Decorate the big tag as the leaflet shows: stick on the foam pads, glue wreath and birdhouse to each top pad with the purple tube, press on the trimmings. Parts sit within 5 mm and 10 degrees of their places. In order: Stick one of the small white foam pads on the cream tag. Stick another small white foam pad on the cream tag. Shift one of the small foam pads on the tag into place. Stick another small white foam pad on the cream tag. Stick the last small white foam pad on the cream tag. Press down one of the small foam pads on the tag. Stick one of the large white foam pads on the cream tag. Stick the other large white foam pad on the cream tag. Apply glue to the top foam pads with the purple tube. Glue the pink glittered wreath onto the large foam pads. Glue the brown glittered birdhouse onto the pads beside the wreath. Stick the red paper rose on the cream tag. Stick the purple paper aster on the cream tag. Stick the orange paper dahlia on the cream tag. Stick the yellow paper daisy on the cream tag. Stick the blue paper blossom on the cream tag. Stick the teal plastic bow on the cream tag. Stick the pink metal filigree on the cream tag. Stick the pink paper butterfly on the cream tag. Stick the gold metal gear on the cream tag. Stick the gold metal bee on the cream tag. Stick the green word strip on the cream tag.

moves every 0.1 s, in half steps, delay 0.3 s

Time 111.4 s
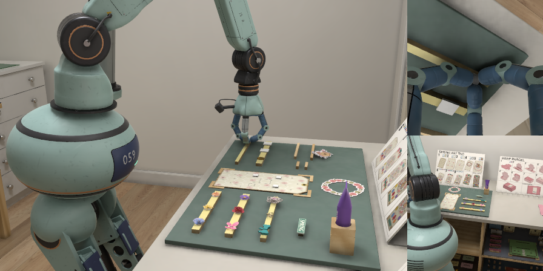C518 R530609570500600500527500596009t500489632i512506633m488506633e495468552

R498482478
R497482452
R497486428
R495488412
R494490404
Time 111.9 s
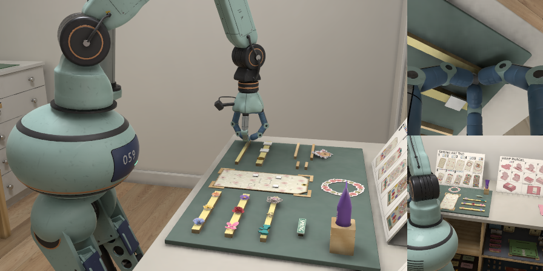C518 R529605562500600500527500596009t500489632i512506633m488506633e493465548

R494494402
R494496402
R496498402
R494500400
R494504402
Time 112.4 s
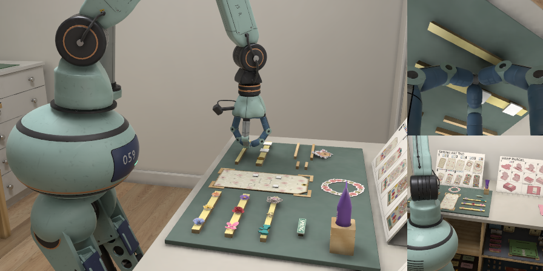C518 R527603536500600500527500596009t500489632i512506633m488506633e492461533

R494504402
R494506402
R494508402
R495512410
R496514422
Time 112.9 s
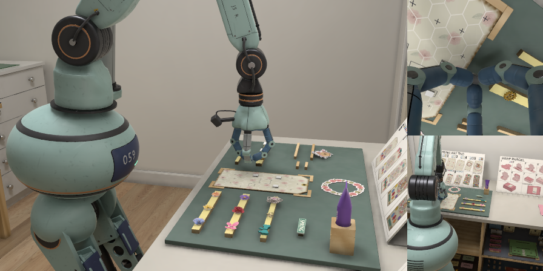C518 R526604509500600501527499596009t500489632i512506633m488506633e492461516

R497514448
R497512472
R499508488
hold
hold
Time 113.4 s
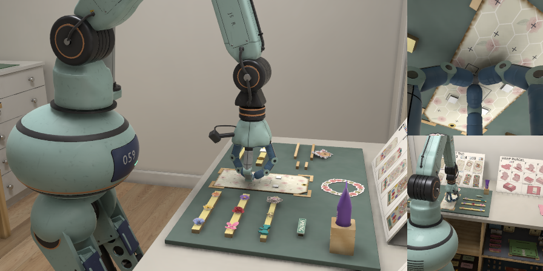C518 R525608494500600500527500596009t500489632i512506633m488506633e492465506

hold
R500506500
R500510502
R500512502
R500510500
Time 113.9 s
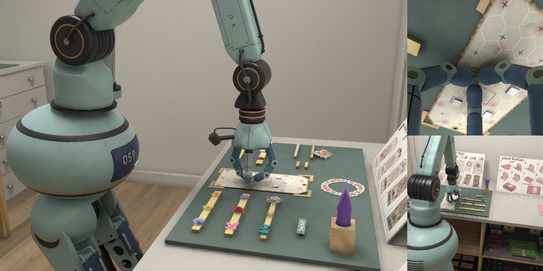C518 R525609494500600500527500596009t500489632i512506633m488506633e493465505

R500506500
R500502500
hold
hold
Rt500501500i498499499m502499499
Rt500500501i499500500m501500500
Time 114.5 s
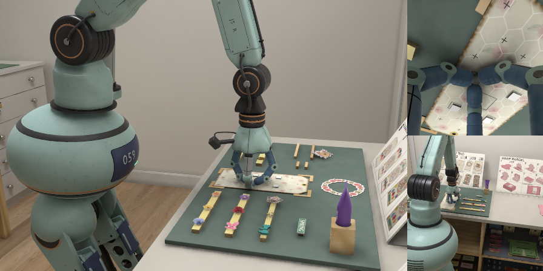C518 R525610494500600500527500596009t500489632i512506633m488506633e494467505

R500498500t500498500i502501500m498501500
R500496500t500496500i504502500m496502500
R500492500t500496500m497502500
R500492500t500497500i502501500m499501500
R500494500
Rt500499500
hold
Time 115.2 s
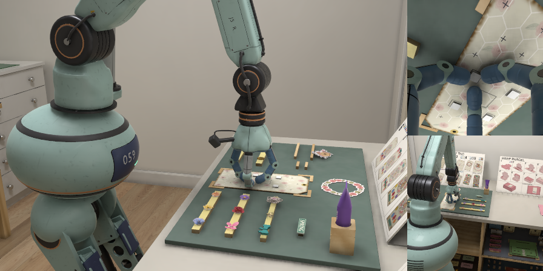C518 R525609494500600500527500596017t500485633i515508633m485508633e493466505

hold
R501502508t500505500i495498499m505498499
R501502514
R501502512t500505500i495498500m505498500
Rt500504500i496498500m504498500
R500504500t500504500i496498500m504497500
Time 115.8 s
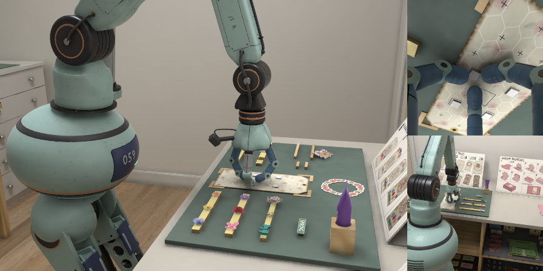C518 R525609495500600500527500596010t500487632i512506632m488507633e493466506

R500508498t500504500i495497500m504497500
R500510500t500505500m504497500
R500512500t500501499i498499498m502499498
Rt500503497i495497495m505497496
Rt500506496i492495493m509495494
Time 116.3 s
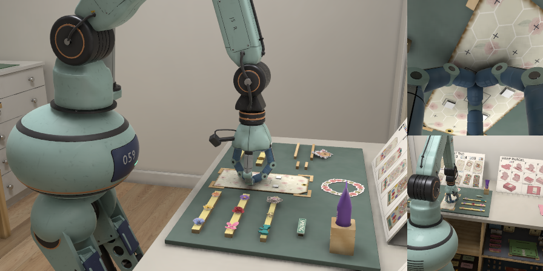C518 R525610496500600500527500596000t500493633i507504634m493504633e494466506

Ri491494493m509495494
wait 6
R500500500
R502492502
R503486508
R504484516i492495494m507495495
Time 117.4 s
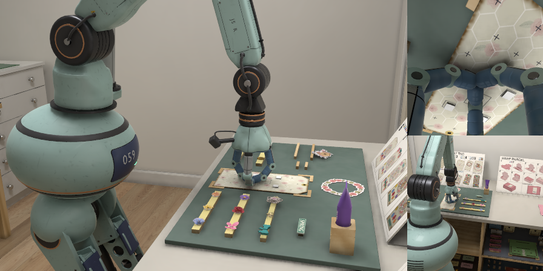C518 R525610496500600500527500596000t500494631i507504632m494504631e494467506

R507488531m508495494
R512494543
R515502549
R515508547
R509510531
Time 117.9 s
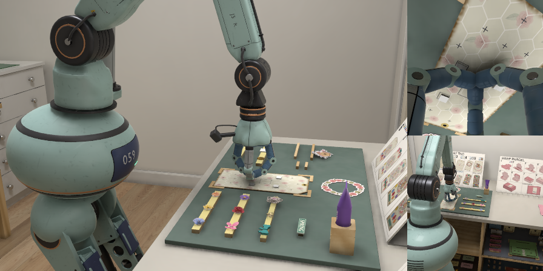C518 R526607501500600500527500596000t500494631i506504632m494504632e493464511

R504512516t500502499i496498497m503498498
R501516506t500501500i498499499m502499499
R500516500t500500499
Rt500501500i498499498
R500508500t500502499i495497496m505497496
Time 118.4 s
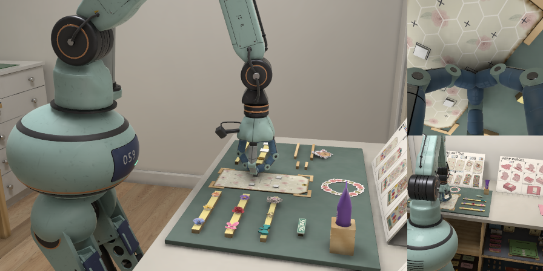C518 R529610509500600500527500596000t500493631i507504633m494504632e496467515

Rt500505498i491495493m508495494
Rt500506498i491494493m508494494
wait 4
R500502500t500503498i494496495m506495495
R500496500t500494501i503501498m497501499
R500492500t500484503i513507500m487507501
R500488500t500481502i516509501m484509501
R501484508t500487501m487507502
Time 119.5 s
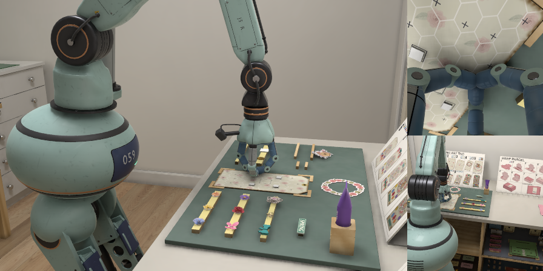C518 R529610510500600500527500596002t500491631i508505631m493504631e496467515

R504480520
R510478541
R516476565
R522480582
R523484588
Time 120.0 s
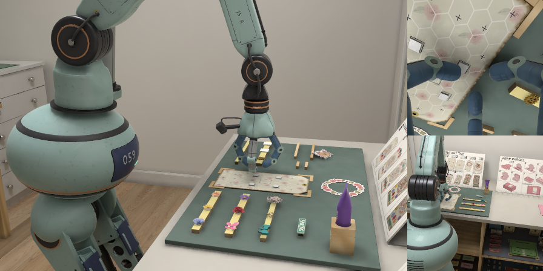C518 R530605516500600500527500596035t500474633i523513632m478513633e494463518

R523490590
R523494590
R522500582
R517506571
R511510547
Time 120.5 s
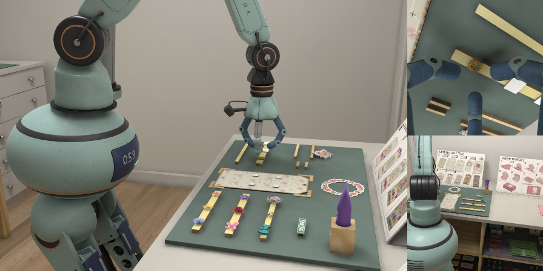C518 R536602538500600499527501596036t500474633i523513633m478513633e494463532

R507510525
R503508510
hold
hold
hold
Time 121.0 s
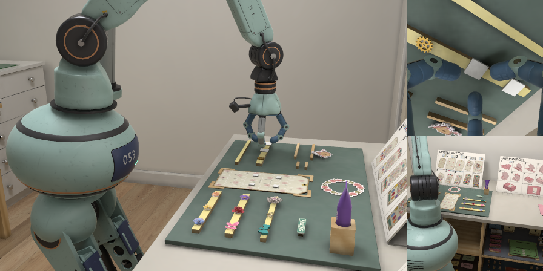C518 R539604549500600500527501596036t500474633i523513633m478513633e496466539

R500506500
R500512500
R500518500
R500518500
R500516500
R500512500
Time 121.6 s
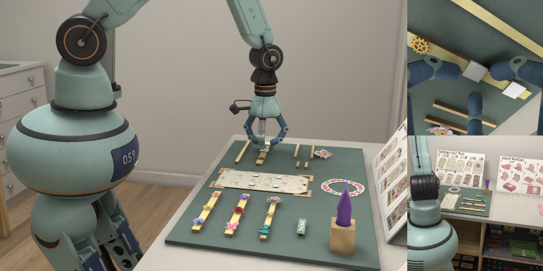C518 R539606549500600500527500596036t500474633i523513633m478513633e497468539

R498508500
hold
R500502500
hold
hold
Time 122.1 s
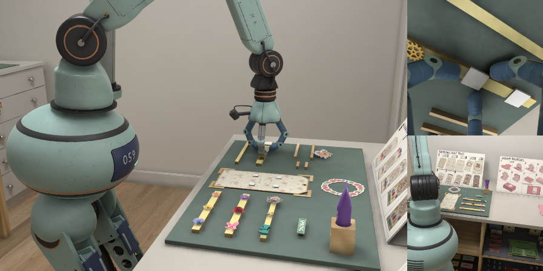C518 R539609549500600500527500596036t500474633i523513633m478513633e499469539

hold
Rt500506500i496497500m504497500
hold
Rt500505500i496498500m505498500
Rt500503500i496498500m505498500
Rt500503500i496498500m500500499
Rt500503500i496498500
Rt500504500i500500499
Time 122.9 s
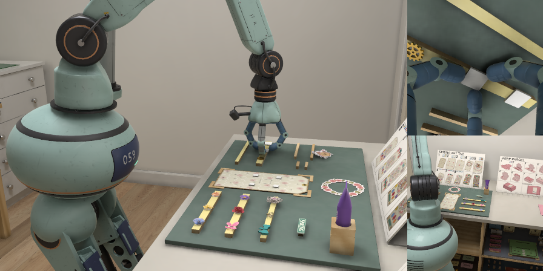C518 R539609549500600500527500596026t500480633i519511633m481511633e499470539

Rt500500499i498499499m504498499
Ri497498498m505497498
Rt500500499m505497498
hold
Rm504499498
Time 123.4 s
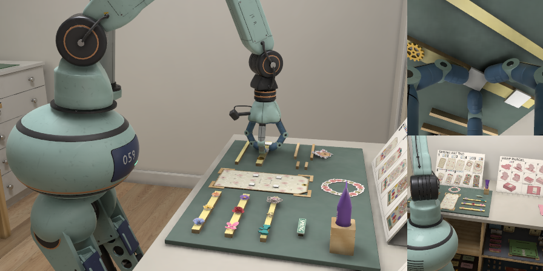C518 R539609549500600500527500596023t500483632i518509633m482510633e499470539

hold
hold
R500498500
R500494498
R499488492
R498482482
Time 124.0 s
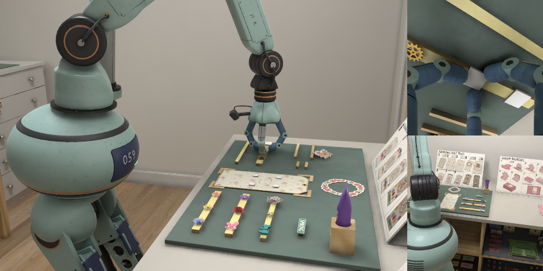C518 R539609549500600500527500596023t500482632i518509633m482509633e499469539

R496480458
R493482434
R490486419
R491492410
R491498406
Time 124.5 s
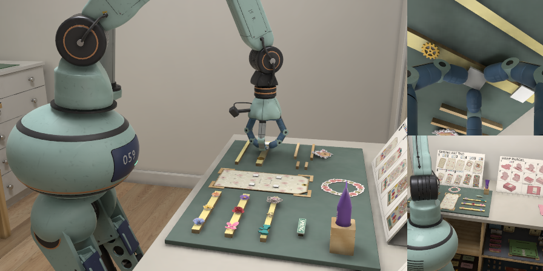C518 R538605542500600500527500596023t500482632i518509633m482509633e496466533

R491500404
R491504406
R489508409
R490512417
R493514430
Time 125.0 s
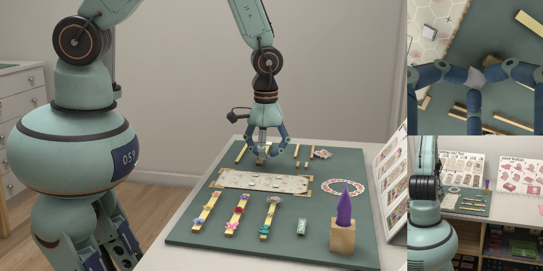C518 R536604517500600500527500596023t500482632i518509633m482509633e495464519

R495516454
R497516474
R499510490
hold
Rm505500499
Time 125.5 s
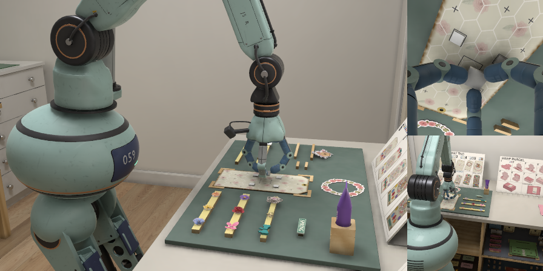C518 R533607499500600500527500596023t500482632i518509633m482509633e495467509

hold
hold
R502506500
R502510500m504499497
R500512500
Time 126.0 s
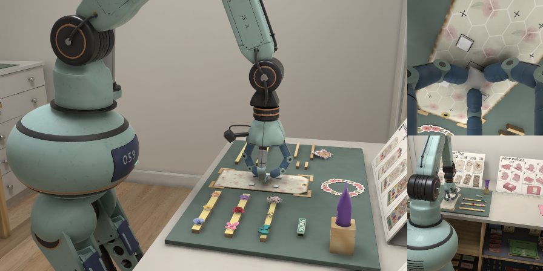C518 R533608499500600500527500596022t500483632i518509633m482510633e496467509

R500508500
R500506500
hold
hold
hold
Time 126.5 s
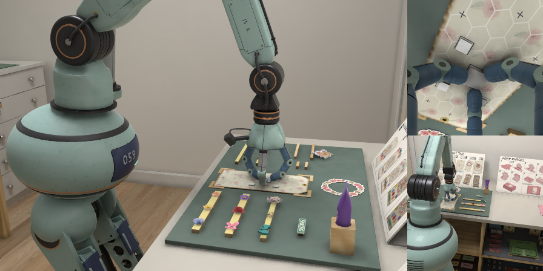C518 R533610499500600500527500596022t500483632i518509633m482510633e497469509

Ri498499499m502499499
Rt500501500i499500500m501500500
R500498500t500498500i502501500m498501500
R500496500t500495500i504502500m496502500
R500492500t500495500i505503500m496502500
R500490500m498501500
hold
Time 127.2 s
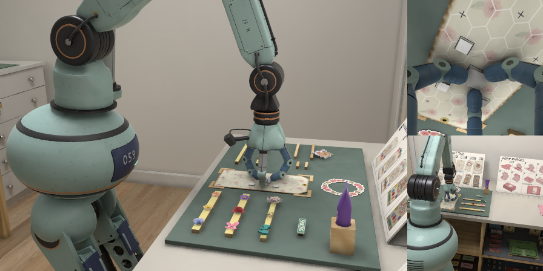C518 R533610499500600500527500596028t500479632i520510633m480511633e497469509

hold
hold
hold
R500502500
R500506498
R500506498
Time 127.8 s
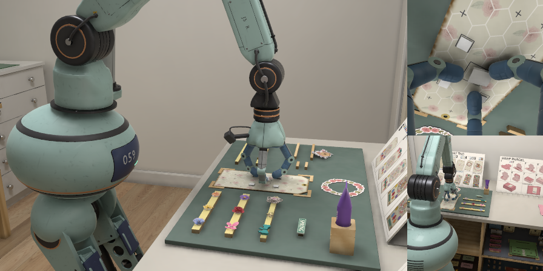C518 R533609499500600500527500596032t500478632i523512633m478512633e496468509

R500506498
hold
R500502500
hold
hold
